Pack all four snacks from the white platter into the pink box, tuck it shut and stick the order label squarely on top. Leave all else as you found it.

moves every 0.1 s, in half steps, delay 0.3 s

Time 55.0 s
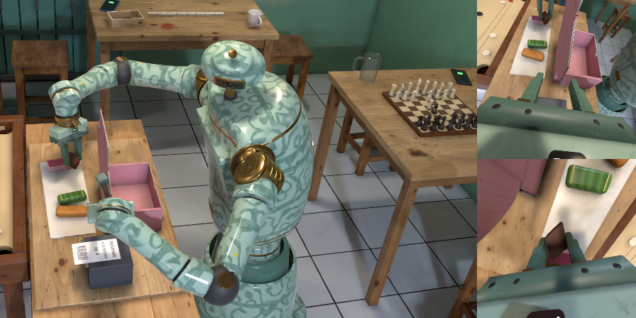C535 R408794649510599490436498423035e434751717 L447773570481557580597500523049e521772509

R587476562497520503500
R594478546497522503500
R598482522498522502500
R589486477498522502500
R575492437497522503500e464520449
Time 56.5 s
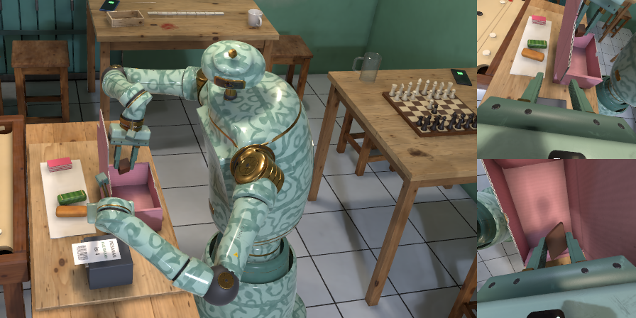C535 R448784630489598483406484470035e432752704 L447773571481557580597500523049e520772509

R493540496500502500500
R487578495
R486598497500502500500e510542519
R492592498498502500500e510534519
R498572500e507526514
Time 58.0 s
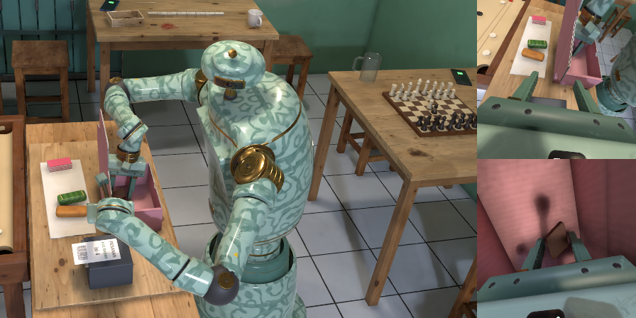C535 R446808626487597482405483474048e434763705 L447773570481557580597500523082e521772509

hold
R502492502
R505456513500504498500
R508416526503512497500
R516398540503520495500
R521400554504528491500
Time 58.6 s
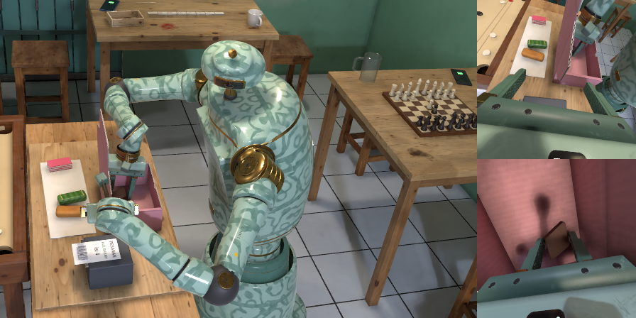C535 R446808626487597482405483474048e434763705 L447773570481557580597500523110e521772509

R522408566507532489500
R521412572507534489500
R510412574507534489500e508456545
R494412572507534489500
R464418560507532489500
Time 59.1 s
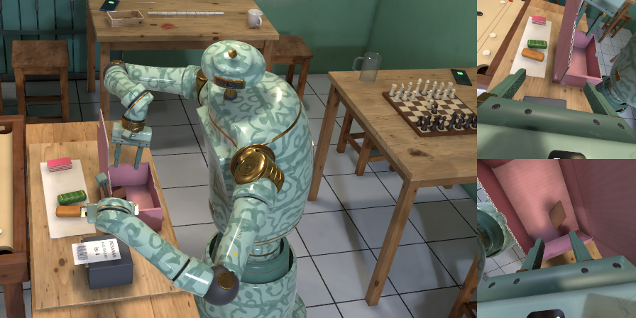C535 R450784637490599486401489492048e432749710 L447773570481557580597500523110e521772509

R439424544507532489500
R416434527507534489500
R403448513507534489500
R396462499505534489500
R395478485504532491500
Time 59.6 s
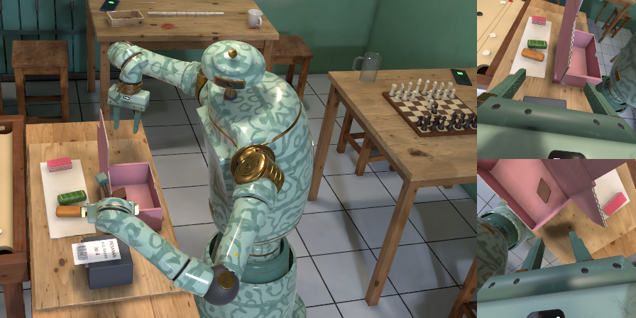C535 R445763653496600492402498521048e436737722 L447773571481557580597500523110e521772509

R401506466506532493500
R417534449506534493500
R445560435506534493500e476538425
R470578430504532493500
R491588428504532493500
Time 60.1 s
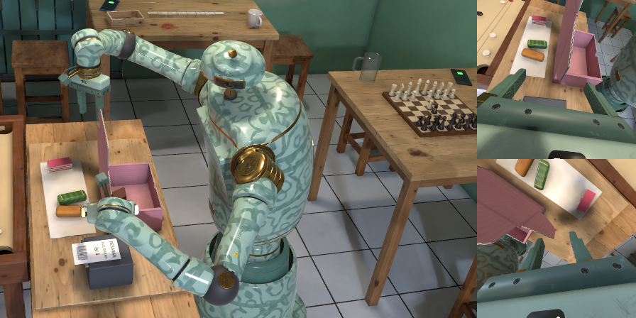C535 R419755651505600497412506548048e435727717 L447773571481557580597500523110e521772509

R501592429504534491500e491556439
R507594430504534491500
R508594434504532493500
R507598440504532493500
R507594448502530492500
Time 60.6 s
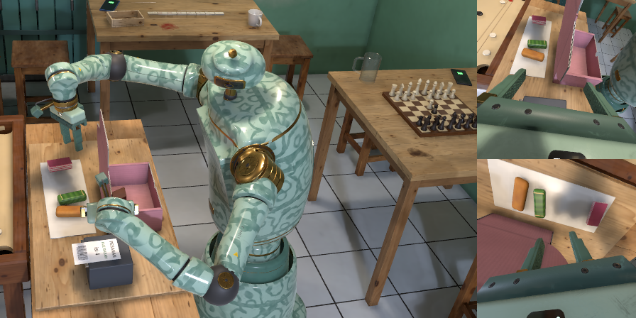C535 R412775634514599499431510572048e431739699 L447773570481557580597500523110e521772509

R505564468501520494500
hold
L502498502
R502500500
hold
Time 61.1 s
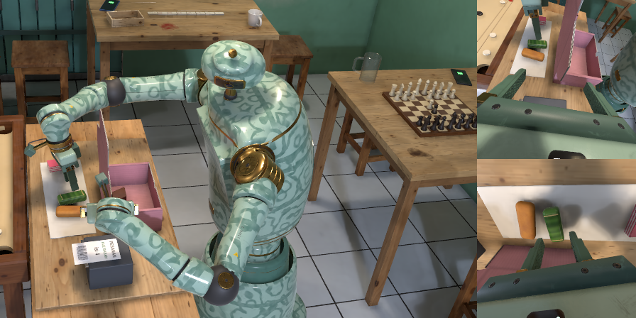C535 R413797620521598498452512587048e432753686 L447773570481557580597500523110e521772509

hold
R506512499500502500500
R512528501
R512534501
R508530500
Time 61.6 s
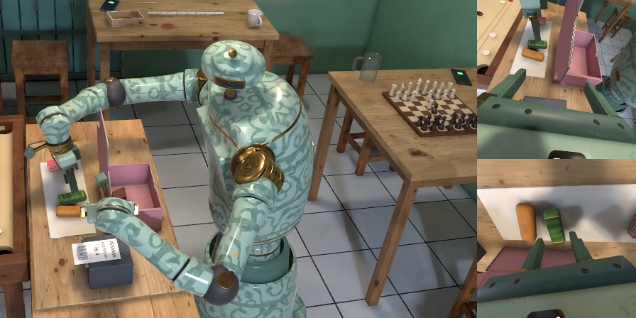C535 R413798620521598498453512587048e432754686 L447773571481557580597500523110e521772509

R508528500
R508528500
R504518501
hold
hold
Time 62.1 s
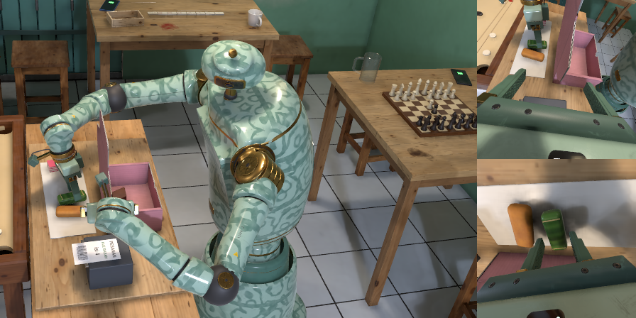C535 R415805620521598498454512588048e433759687 L447773571481557580597500523110e520772509

hold
R502498500500500500497
hold
R500498500500500500497
hold
R502500500500500500497
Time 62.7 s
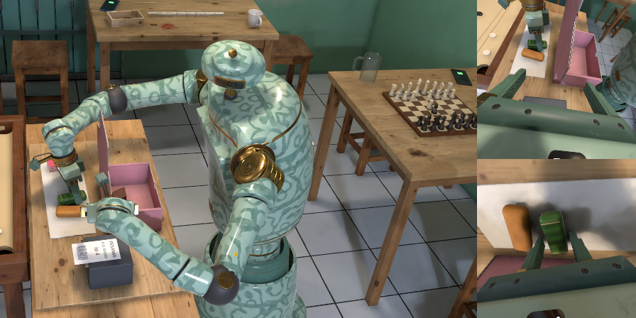C535 R416808620521598498454512588045e433760687 L447773571481557580597500523110e520772509

R502500500
R502498500500500502497
R500498500
R500498500500500500497
hold
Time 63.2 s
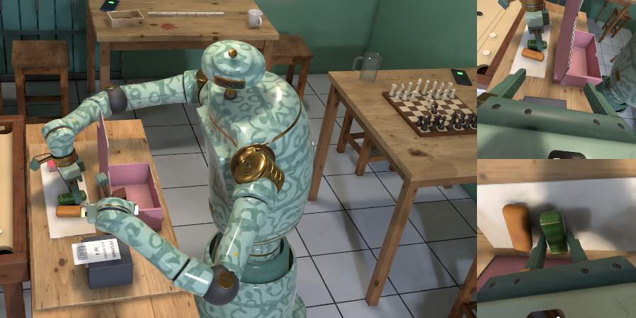C535 R416808620521598498454512588039e433760687 L447773571481557580597500523110e521772509

R502500500500500500497
hold
hold
hold
R500500500500500500497
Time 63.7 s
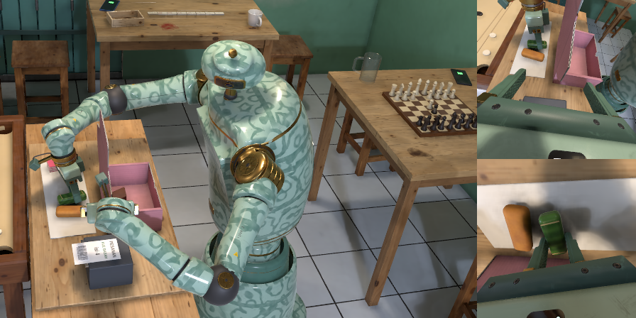C535 R416808620521598498454512588032e433760687 L447773571481557580597500523110e521772509

R500500500500500500496
hold
hold
R499458514500492500500
R495416530500482500500
R494396544500474500500e487432530
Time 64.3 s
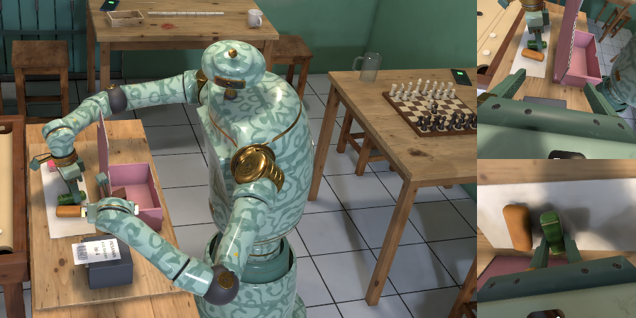C535 R416808620521598498454512588028e433760687 L447773571481557580597500523110e521772509

R492402554500468500500
R489406559502464500500
R490406563502462500500
R494408566502462500500
R497410571502464500500
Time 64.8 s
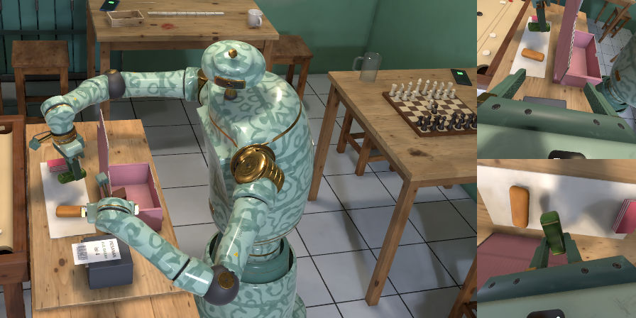C535 R414790628520598501439512579028e431748693 L447773571481557580597500523110e520772509

R507412571502464500500
R519416570502464500500
R540424568502464500500
R561436565502464500500
R582454555502462500500
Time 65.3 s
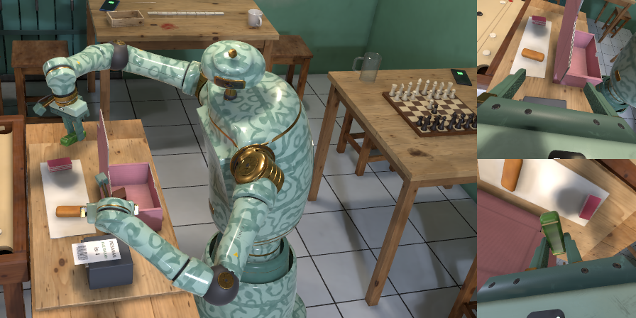C535 R413767644517598508417510555028e432728705 L447773571481557580597500523110e520772509

R595472542502462500500
R602496523502464500500
R600516502502464500500
R591538479500464498500
R579552460500464498500
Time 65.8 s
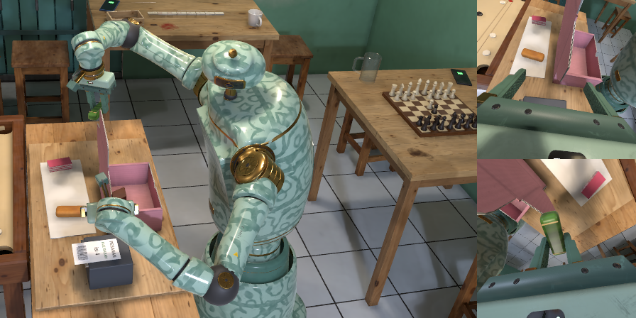C535 R429753659512598514403508525028e439717720 L447773571481557580597500523110e520772509

R565562445500464498500
R556568434500464500500
R544570430500466500500
R536572428500470500500
R531572425500480500500
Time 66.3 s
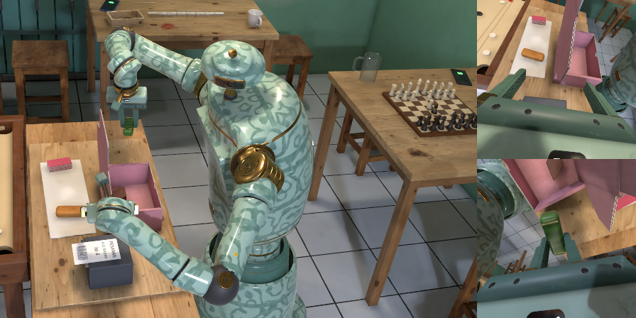C535 R451764653506598518401507493028e435724713 L447773571481557580597500523110e520772509

R528568428
R519544453
hold
R502502498
hold
